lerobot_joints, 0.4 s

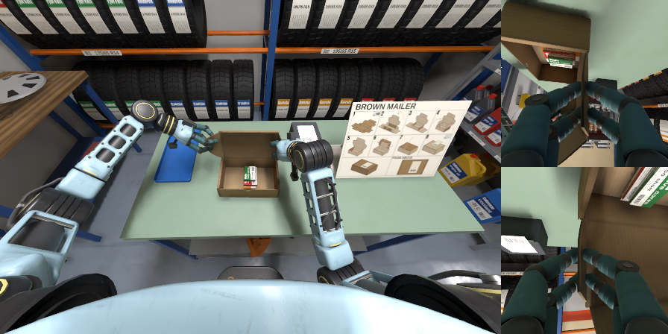R joints 5 -3 -18 124 -4 -82 -85, 524 -104 1042, 72 16 -68, -20 98 2, 0, tips 19 -10 130, 19 4 131, -19 7 130, -19 -7 131. L joints 44 42 -40 81 101 -74 -151, 547 141 1039, 8 -77 -63, 99 15 -6, 0, tips 19 6 130, 19 -6 129, -19 -3 130, -19 9 128. Torso joints 801. Base. Head 0 55. Camera 127 1 1490, 57 0 -82, 0 -100 0
{"right_j1.pos": 5.3, "right_j2.pos": -2.5, "right_j3.pos": -17.7, "right_j4.pos": 124.1, "right_j5.pos": -4.3, "right_j6.pos": -82.4, "right_j7.pos": -85.1, "right_grip.pos": 0, "right_thumb_x.pos": 18.7, "right_thumb_y.pos": -10.2, "right_thumb_z.pos": 130.5, "right_index_x.pos": 18.6, "right_index_y.pos": 4.2, "right_index_z.pos": 130.7, "right_middle_x.pos": -18.6, "right_middle_y.pos": 7.1, "right_middle_z.pos": 130.4, "right_ring_x.pos": -18.6, "right_ring_y.pos": -7.1, "right_ring_z.pos": 131.4, "left_j1.pos": 44.5, "left_j2.pos": 41.7, "left_j3.pos": -40.1, "left_j4.pos": 81.5, "left_j5.pos": 100.7, "left_j6.pos": -74.3, "left_j7.pos": -150.6, "left_grip.pos": 0, "left_thumb_x.pos": 18.7, "left_thumb_y.pos": 6.2, "left_thumb_z.pos": 129.7, "left_index_x.pos": 18.6, "left_index_y.pos": -6.4, "left_index_z.pos": 129.3, "left_middle_x.pos": -18.6, "left_middle_y.pos": -3.0, "left_middle_z.pos": 130.0, "left_ring_x.pos": -18.6, "left_ring_y.pos": 9.4, "left_ring_z.pos": 127.6, "t1.pos": 800.9, "forward.pos": 0.0, "left.pos": 0.0, "turn_left.pos": 0.0, "pan.pos": 0.1, "tilt.pos": 54.9}

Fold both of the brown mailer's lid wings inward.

{"right_j1.pos": 4.4, "right_j2.pos": -5.7, "right_j3.pos": -20.8, "right_j4.pos": 123.2, "right_j5.pos": -14.0, "right_j6.pos": -82.0, "right_j7.pos": -80.0, "right_grip.pos": 0, "right_thumb_x.pos": 18.7, "right_thumb_y.pos": 14.8, "right_thumb_z.pos": 115.6, "right_index_x.pos": 18.6, "right_index_y.pos": -31.3, "right_index_z.pos": 102.0, "right_middle_x.pos": -18.6, "right_middle_y.pos": -28.1, "right_middle_z.pos": 103.6, "right_ring_x.pos": -18.6, "right_ring_y.pos": 28.5, "right_ring_z.pos": 102.7, "left_j1.pos": 34.9, "left_j2.pos": 52.7, "left_j3.pos": -41.0, "left_j4.pos": 107.8, "left_j5.pos": 77.5, "left_j6.pos": -52.4, "left_j7.pos": -106.1, "left_grip.pos": 0, "left_thumb_x.pos": 18.7, "left_thumb_y.pos": -16.0, "left_thumb_z.pos": 116.6, "left_index_x.pos": 18.6, "left_index_y.pos": 25.0, "left_index_z.pos": 105.6, "left_middle_x.pos": -18.6, "left_middle_y.pos": 29.1, "left_middle_z.pos": 104.9, "left_ring_x.pos": -18.6, "left_ring_y.pos": -16.6, "left_ring_z.pos": 110.3, "t1.pos": 800.4, "forward.pos": 0.1, "left.pos": -0.1, "turn_left.pos": 0.0, "pan.pos": 0.1, "tilt.pos": 54.9}
